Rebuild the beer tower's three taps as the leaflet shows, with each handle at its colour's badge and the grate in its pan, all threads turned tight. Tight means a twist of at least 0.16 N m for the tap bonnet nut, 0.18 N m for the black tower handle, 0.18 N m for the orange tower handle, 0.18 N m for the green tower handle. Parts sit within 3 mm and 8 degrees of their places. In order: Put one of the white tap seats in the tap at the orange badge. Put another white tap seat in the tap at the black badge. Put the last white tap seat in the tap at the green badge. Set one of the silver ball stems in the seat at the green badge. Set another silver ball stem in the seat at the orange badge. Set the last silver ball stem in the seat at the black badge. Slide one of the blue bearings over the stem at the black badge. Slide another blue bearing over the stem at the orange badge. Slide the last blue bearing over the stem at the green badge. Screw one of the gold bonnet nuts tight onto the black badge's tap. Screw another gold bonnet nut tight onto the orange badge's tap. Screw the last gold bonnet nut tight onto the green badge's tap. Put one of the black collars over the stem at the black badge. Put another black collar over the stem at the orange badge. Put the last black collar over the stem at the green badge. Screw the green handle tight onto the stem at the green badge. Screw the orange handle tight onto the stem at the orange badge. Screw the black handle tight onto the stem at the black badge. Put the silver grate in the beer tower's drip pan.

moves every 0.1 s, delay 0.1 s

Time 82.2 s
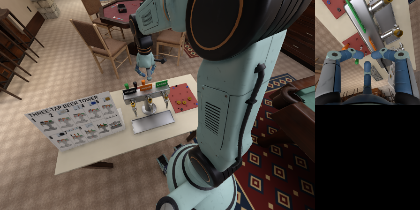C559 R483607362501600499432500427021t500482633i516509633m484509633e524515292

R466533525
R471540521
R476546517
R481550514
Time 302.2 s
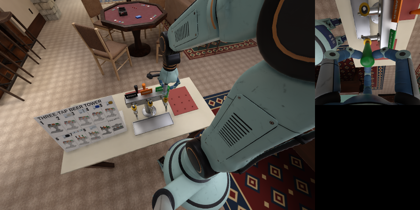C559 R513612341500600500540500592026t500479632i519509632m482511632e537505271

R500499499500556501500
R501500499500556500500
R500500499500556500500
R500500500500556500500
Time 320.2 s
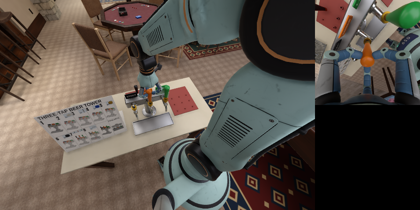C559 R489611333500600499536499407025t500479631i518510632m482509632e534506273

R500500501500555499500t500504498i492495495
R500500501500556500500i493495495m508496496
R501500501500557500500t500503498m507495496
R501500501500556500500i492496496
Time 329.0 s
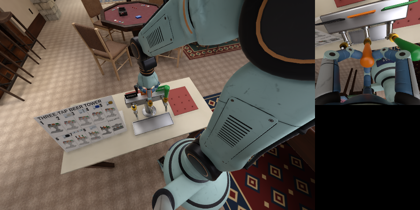C559 R489612334500600500588500452027t500478632i518510632m481510633e533506273

R500500501500468499500t500497500
R500500500501448499500
R500500500500443500500m500501500
R500500500500444500500i501501500m500501500
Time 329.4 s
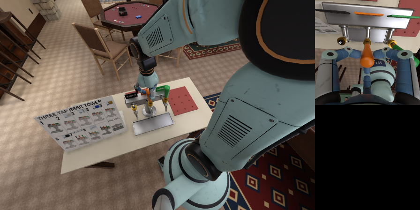C559 R489612334500600500600500495033t500475632i521511632m478511633e533506273

R500500500500445500500
R500500500500445500500
R500500500500444500500m500501500
R500500500500444500500
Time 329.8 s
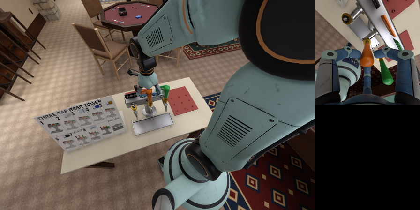C559 R489612334500600500571500570034t500475632i522512632m478512633e533506273

R500500500500444500500
R500500500500444500500t500500501
R500500500500445500500
R500500500500444500500
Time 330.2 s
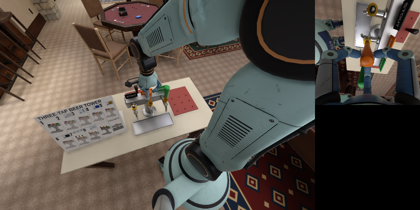C559 R489612334500600500496500600034t500475633i522512632m478513633e533506273

R500500500500445500500
R500500500500444500500
R500500500500445500500
R500500500500444500500
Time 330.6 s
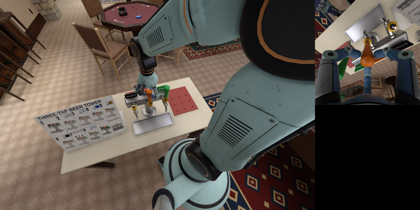C559 R489612334500600500424500565034t500475633i522512632m478513633e534506273

R500500500500444500500
R500500500500444499500
R500500500500444499500
R500500500500445500500
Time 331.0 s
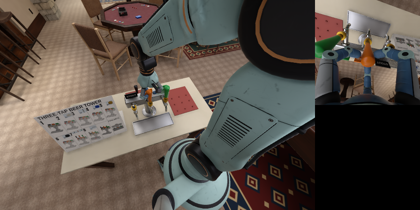C559 R489612334500600500401500486034t500475633i522512632m478513633e533506273

R500500500500445500500
R500500500500444500500
R500500500500444500500
R500500500500445500500
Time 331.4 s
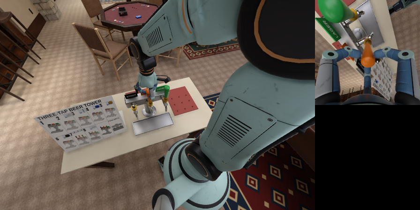C559 R489612334500600500443500418034t500475633i522512632m478513633e533506274

R500500500500444500500t500505500i496498501m504497500
R500500500500444501500
R500500500500448501500t500505500i496498500m504497500
R500500500501468500500t500501500i499500500m500501500
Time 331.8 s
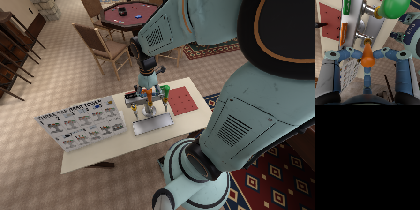C559 R489612334500600499522500403028t500479633i519511633m480511633e533506274

Rt500500498i497498497m504499497
R501500500500498500500t500502497i494496496m507498496
hold
Ri495496497
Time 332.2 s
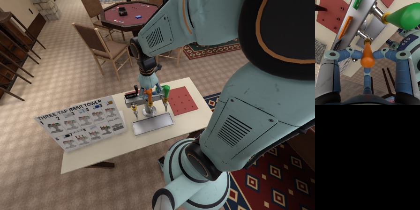C559 R489612334500600500541500409027t500479632i518511632m480510633e533506273

R500499500500504500500
R500499500500524500500t500502499i496497498
R500499501500544500500
R500500501500553500500i495498497m506497497
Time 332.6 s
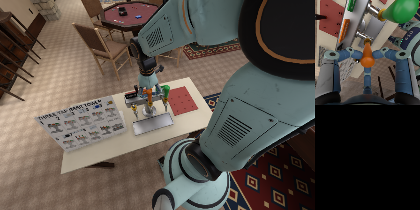C559 R489612334500600500518500402027t500479632i519510633m481511633e533506273

R500500500500556500500t500503498i493498496m506495496
R500500500500557500500i492497496m507494496
R500499501500556500500t500504499
R500499501500556500500
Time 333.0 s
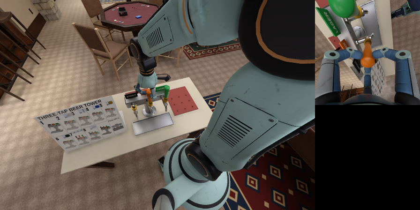C559 R489612334500600500440500420026t500479631i519509632m482511632e533506273

R500500501500556500500
R500500501500555500500t500503498
R500500501500555500500m506494495
R500500501500556501500
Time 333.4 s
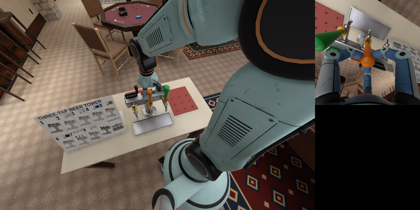C559 R489612334501600500400501490026t500479632i519509633m482511633e533506274

R500500501500556501500
R500500501499555500500
R500500501499556500500i491498495m506495496
R500500501500556500500
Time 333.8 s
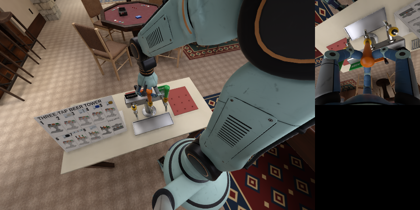C559 R489612334500600500426500567026t500479632i519509633m482510632e533506274

R501499501500556500500
R501499501500556500500
R501500501500556500500
R500500500500556500500
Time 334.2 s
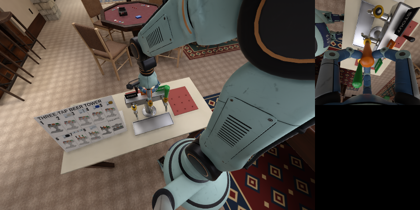C559 R489612334500600500501500600026t500478632i518509632m482509632e533506274

R500500500500555500500
R501500500500556500500
R501499500500556500500i493499496
R500500500500556500500
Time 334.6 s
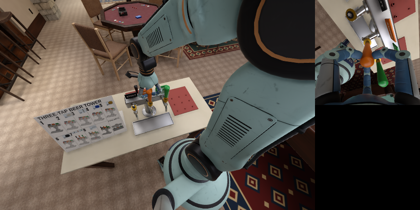C559 R489612334500600500574500567026t500478632i518509632m481509632e533506274

R500500500501555500500
R500499500501555500500
R500500500500556500500t500503499i495498498m505497497
R500500501500556500500t500501499i498499499m502499499
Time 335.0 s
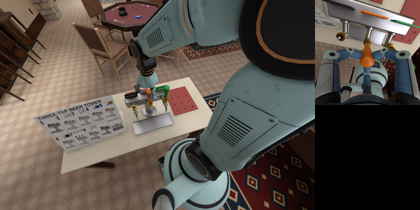C559 R489612334500600500599500490026t500479632i518510632m481509632e533506273

R500500501500547500500t500499500i501500500m499500500
R500500500500509500500t500497500i503502500m498501500
R500500500500468500500t500497500m498501500
R500500500500449500500
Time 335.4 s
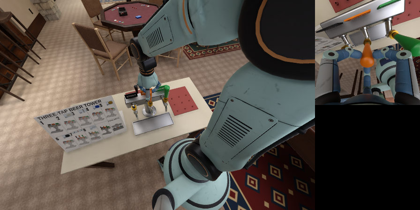C559 R489612334500600500590500456030t500476632i519511632m479510633e533506273

R500500500500445500500
R500500500500444500500i501501500m499501500
R500500500500444500500
R500500500500444500500
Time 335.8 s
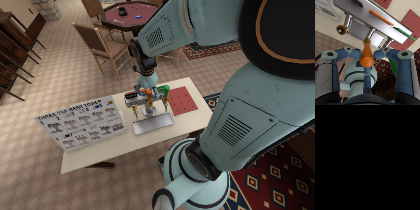C559 R489612334500600500594500535033t500475632i521512632m478512633e533506273

R500500500500444500500t500500501m500501500
R500500500500445500500i501500501
R500500500500445500500
R500500500500444500500i501500500
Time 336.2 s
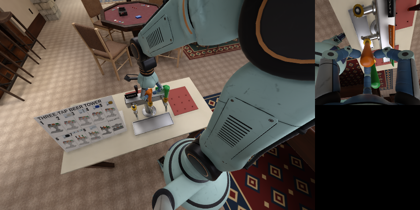C559 R489612334500600500537500593034t500475633i522513633m478513633e533506273

R500500500500444500500
R500500500500444500500
R500500500500445500500
R500500500500444500500
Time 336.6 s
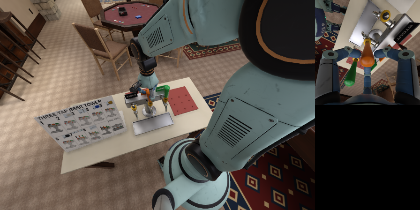C559 R489612334500600500456500590035t500475633i522513632m478513633e533506273

R500500500500444500500
R500500500500444500500
R500500500500444500500t500505500i496498500m505497500
R500500500500444500500
